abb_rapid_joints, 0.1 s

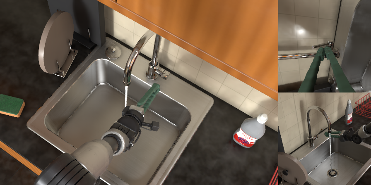R joints 107 46 15 99 -13 -36 -108, -10 -787 1022, 7 -95 -30, -30 26 -92, 0. Torso joints 177. Camera -241 -226 2115, 22 -42 -88, -83 -55 5
MoveAbsJ [107.3,46.5,14.8,98.6,-13.5,-35.5,-108.0], vmax, fine, tool0;
g_MoveTo 0.0;
Set_torso [176.8];

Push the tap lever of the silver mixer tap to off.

MoveAbsJ [107.0,48.3,15.0,97.2,-13.6,-38.0,-109.0], vmax, fine, tool0;
g_MoveTo 0.3;
